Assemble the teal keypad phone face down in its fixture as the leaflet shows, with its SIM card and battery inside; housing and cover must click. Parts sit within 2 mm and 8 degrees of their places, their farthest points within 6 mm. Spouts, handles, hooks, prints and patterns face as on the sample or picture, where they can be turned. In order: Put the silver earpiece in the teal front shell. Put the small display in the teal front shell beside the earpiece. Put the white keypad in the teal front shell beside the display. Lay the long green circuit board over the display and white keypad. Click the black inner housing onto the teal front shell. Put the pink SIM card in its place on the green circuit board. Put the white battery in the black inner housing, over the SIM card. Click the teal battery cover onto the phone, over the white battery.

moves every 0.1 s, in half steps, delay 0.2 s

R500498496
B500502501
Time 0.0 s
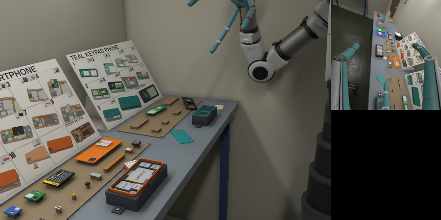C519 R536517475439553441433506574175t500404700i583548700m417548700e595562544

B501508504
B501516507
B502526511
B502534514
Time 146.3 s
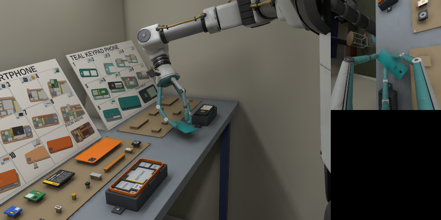C519 R512591483530577443464564568047t500468700i524513702m472514701e567504480

hold
R505480505500474500500
R510462513500446500500e460504499
R511452522500426500500
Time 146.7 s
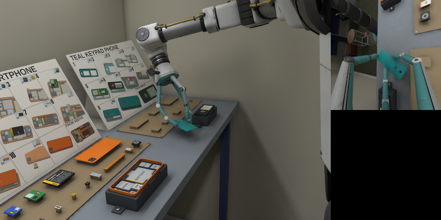C519 R512590484531577444463564567047t500468700i524513702m472514701e567504480

R515454528500420500500
R518464531500418498500e466490498
R522472533500418498500e478480499
R522478533500418498500e488474500
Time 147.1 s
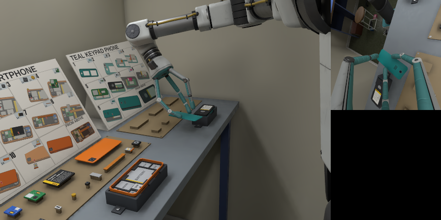C519 R516583490552577463436564543047t500468700i524513702m472514701e561504479

R522482533500418500500e506484501
R526488533500418500500e518490502
R526492533500418500500
R528496534500420498500
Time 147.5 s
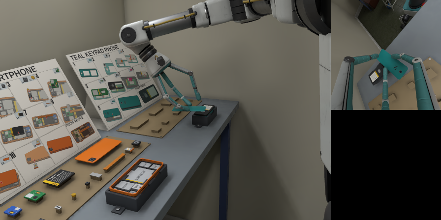C519 R520580497563577488424564514047t500468700i524513702m472514701e560501480

R528498534500420498500
R530498536500420498500
R531498538500418500500
R533500540500418500500
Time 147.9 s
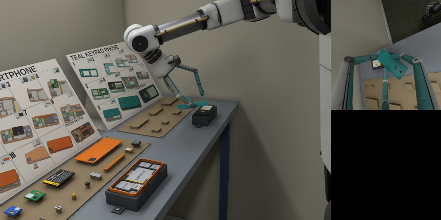C519 R525580506561576522428565474047t500468700i524513702m472514701e570500480

R535504545500418500500
R536508549500420500500
R538514549500426500500
R530516538500442500500
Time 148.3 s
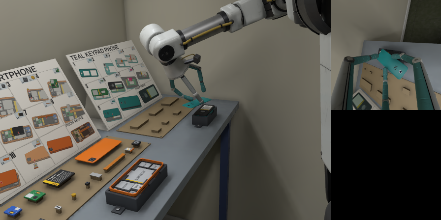C519 R529581515547577544445564447047t500468700i524513702m472514701e581499479

R519516523500462500500e554492487
R507512509500480500500
hold
hold
